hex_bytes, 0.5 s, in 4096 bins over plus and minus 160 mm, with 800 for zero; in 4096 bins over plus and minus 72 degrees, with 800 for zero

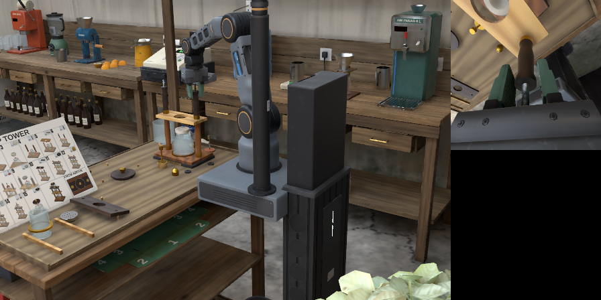R -138 527 2101, -1 100 0, 93 1 36, 33. Base. Camera 833, -1 34 94, 100 4 0

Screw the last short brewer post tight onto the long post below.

80180180D7FF80282BFFF800800800
